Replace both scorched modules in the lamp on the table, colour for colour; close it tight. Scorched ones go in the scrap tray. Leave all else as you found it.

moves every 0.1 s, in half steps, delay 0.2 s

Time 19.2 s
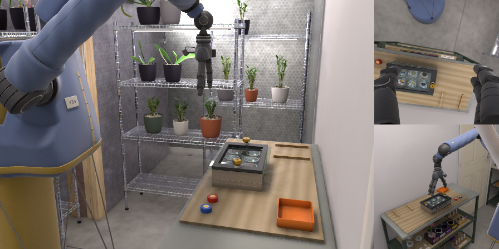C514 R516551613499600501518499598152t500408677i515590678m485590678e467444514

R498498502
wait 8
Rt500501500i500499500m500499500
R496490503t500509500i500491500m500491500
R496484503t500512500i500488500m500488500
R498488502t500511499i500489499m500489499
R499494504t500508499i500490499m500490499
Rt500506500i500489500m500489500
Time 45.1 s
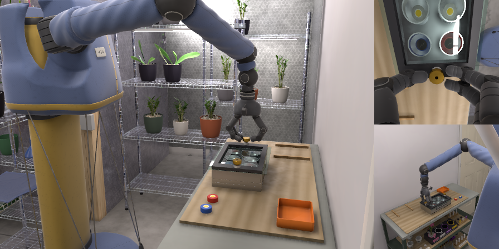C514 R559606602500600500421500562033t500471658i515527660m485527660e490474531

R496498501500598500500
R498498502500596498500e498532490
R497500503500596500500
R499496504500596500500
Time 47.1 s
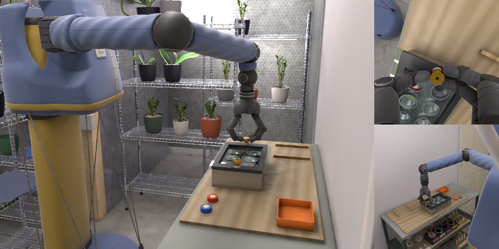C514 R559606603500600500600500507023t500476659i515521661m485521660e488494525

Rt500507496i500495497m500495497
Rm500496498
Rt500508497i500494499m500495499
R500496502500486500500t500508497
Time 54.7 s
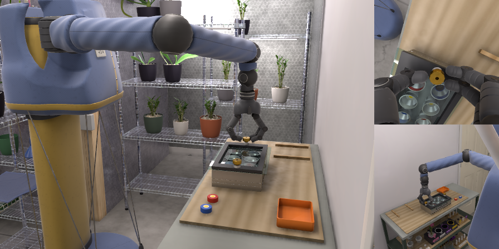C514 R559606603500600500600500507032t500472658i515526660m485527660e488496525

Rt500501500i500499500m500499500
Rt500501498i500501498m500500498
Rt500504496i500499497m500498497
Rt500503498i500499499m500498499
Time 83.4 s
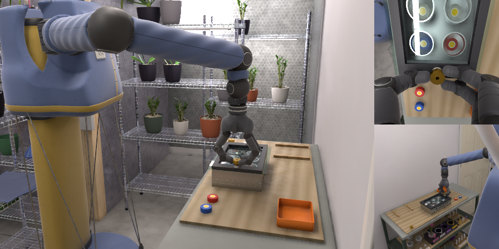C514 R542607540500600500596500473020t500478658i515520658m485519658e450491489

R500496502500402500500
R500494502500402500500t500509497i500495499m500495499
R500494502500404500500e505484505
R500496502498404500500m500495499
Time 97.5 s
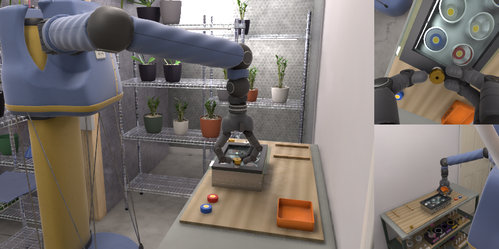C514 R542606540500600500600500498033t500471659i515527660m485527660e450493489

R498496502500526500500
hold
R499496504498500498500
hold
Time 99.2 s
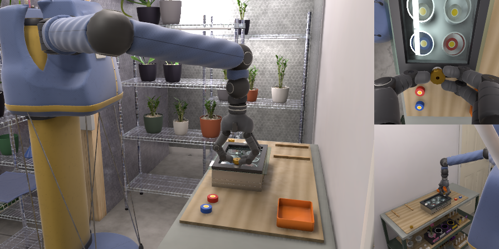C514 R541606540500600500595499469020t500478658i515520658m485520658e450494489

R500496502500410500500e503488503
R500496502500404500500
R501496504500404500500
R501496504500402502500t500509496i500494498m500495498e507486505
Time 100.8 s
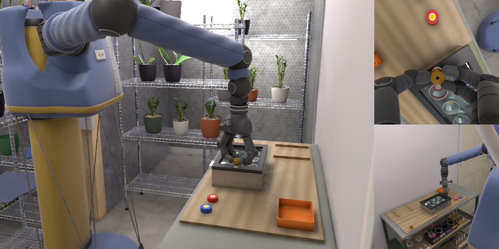C514 R542606539500600501420499560018t500478658i515520659m485518658e453479492

R497496503500404500500e508484508
R497498503500404500500
R495498503500404500500e508480510
R497496503500406500500
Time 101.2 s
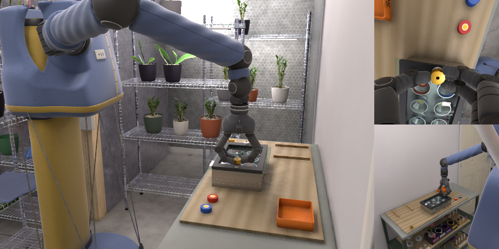C514 R542606540499600501400499501018t500479658i515520659m485519658e454474494

R497498503500404500500
R496498501500404500500e509478512
R496498501500404500500
R496498501500406500500
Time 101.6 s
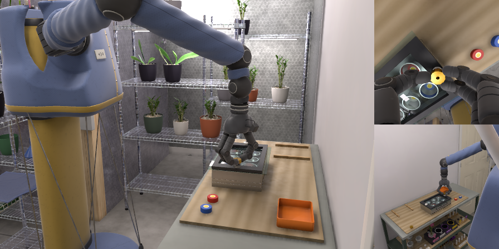C514 R542606540499600500432500427018t500479658i515520659m485518658e456468496

R498498500500406500500e507480511
R498498500500402500500
R498498500500414500500
R498498500500452500500e506488509
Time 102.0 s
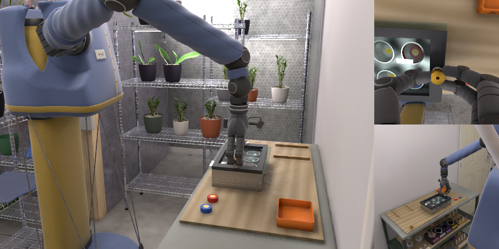C514 R542606540499600500490500401018t500479657i515520659m485518658e457463499

hold
R500498500500498500500
hold
hold
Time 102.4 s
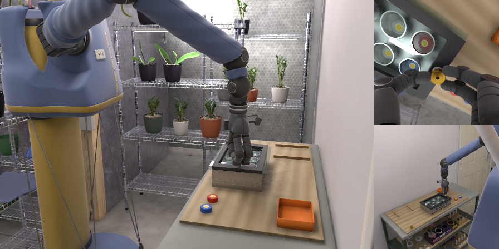C514 R542606540499600499521500402018t500479657i515520659m485518658e458460500

R500496500500504498500t500505498i500496498m500497499e499514494
R500496500500506500500t500501500i500499500m500499500e495520489
R500496500500506500500t500499500i500501500m500501500e498518492
R500496500500508500500t500498500i500503500m500503500
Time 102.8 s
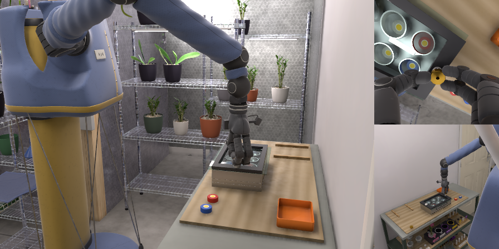C514 R542606540500600499520499402018t500478658i515520659m485519658e457462499

R498498502500526500500t500497500i500504500m500504500
R498498502500546500500t500496500i500505500m500505500
R498498502500570500500t500496500m500505501
R500496502500590498500i500503501m500504501e498528490
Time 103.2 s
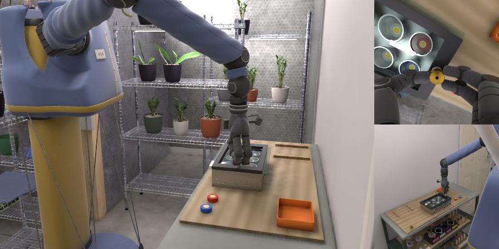C514 R542606540500600500506500400025t500474658i515523659m485522659e457464498

R498496500500598498500t500499500
R498496502500600500500
R498496502500598500500i500501500
R498498502500596500500e498528492
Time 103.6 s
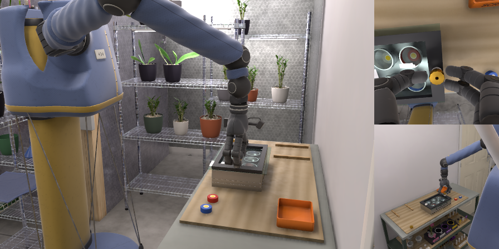C514 R542606540500600500442500419032t500471658i515526660m485526660e455470495

R498498502500596500500
R498498502500594500500
R498496502500594500500e496524493
R498496502500592500500
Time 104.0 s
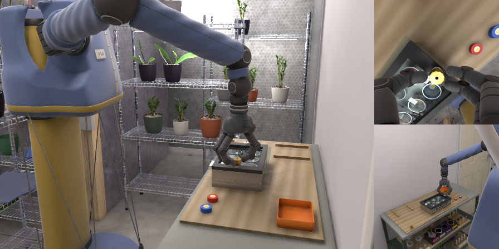C514 R542606540499600501401499488033t500471658i515527660m485526660e454476493

R498496502498594500500
R498498502498596500500e499524496
R498498502500594498500
R498496500500594498500
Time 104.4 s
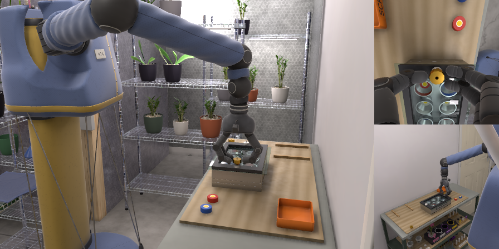C514 R542606540499600501413499549033t500471658i515527660m485526660e453480492

R497496503500594500500e497520495
R497498503500596500500
R498496502500596500500
R498498502500594500500e500520498
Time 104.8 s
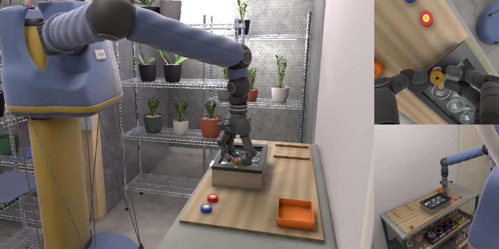C514 R542606540500600501467499594033t500471658i515527660m485526660e451484490

R498498502500594500500
R498494502500594500500
R497496503500594500500e500520498
R497498503500594498500
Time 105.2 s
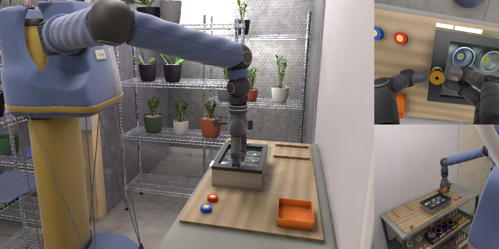C514 R542606540500600501539499592033t500471658i515527660m485526660e450489489

R498498502500594498500
R499498504500594500500e500518498
R499496504500594500500
R499494504500592500500
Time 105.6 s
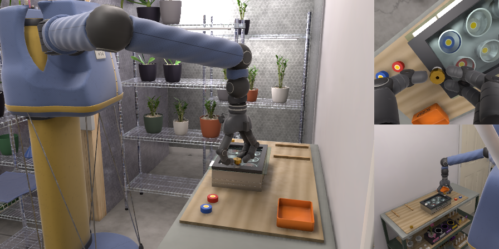C514 R542606540501600500594499535033t500471658i515527660m485526660e450492488

R498496502500594500500e502514502
R498498502500570500500
R498498502500530500500
hold
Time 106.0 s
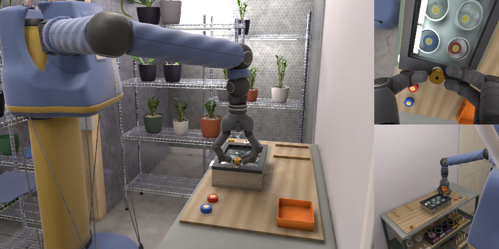C514 R542605540500600500597500475033t500471658i515527660m485526660e450494488

hold
Rt500505500i500495500m500496500
Rt500512500i500488500m500489500
Rt500508500i500492500m500492500
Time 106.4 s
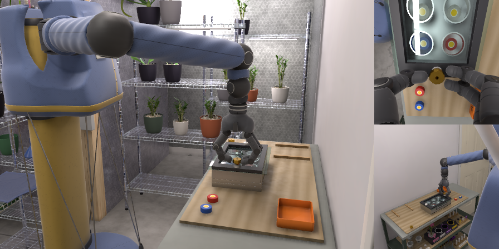C514 R542606540500600500595500469031t500473658i515526660m485526660e450495488

Rt500500499i500500499m500500499
Rt500502497i500501498m500501498
Rt500506496i500497497m500498497
R498496502500492500500
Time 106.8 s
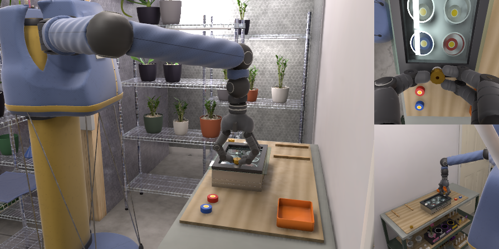C514 R542606540500600500595500469021t500477658i515521659m485520659e450495488

R500496502500456500500t500508497i500494499m500494499
R500494502500420500500t500508497i500495499
R500494502500406500500i500495499e502484502
R500496502500402500500t500509496i500494498m500495498
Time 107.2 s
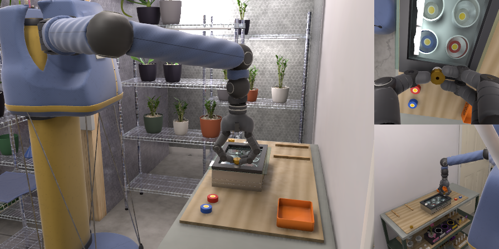C514 R541606540500600500600500500017t500479658i515519659m485518658e450494488

R500496502498402500500
R500496502500404500500e505484505
R501496504500404500500
R499496504500404500500
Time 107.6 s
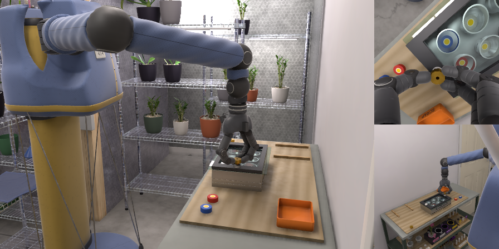C514 R542606539501600500574499567017t500479658i515518659m485518658e450490489

R499496504500402500500
R499496504500402500500e505482505
R499496504498404500500
R499496504498404500500
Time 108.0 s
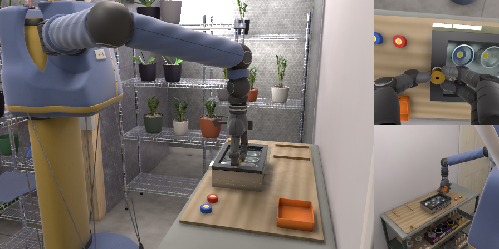C514 R542606539500600501510499599017t500479658i515518659m485518658e451487489

R499498504500402500500e505484505
R497496505500404500500
R497496505498404500500
R497498505500404500500e510482510
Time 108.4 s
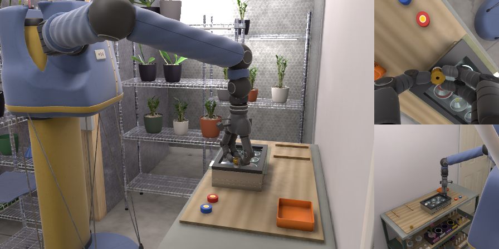C514 R542606539500600501441499581017t500479658i515518659m485518659e452482491

R497498505500404500500
R497496503500404500500
R497496503500404500500
R497498503498402500500e508478510
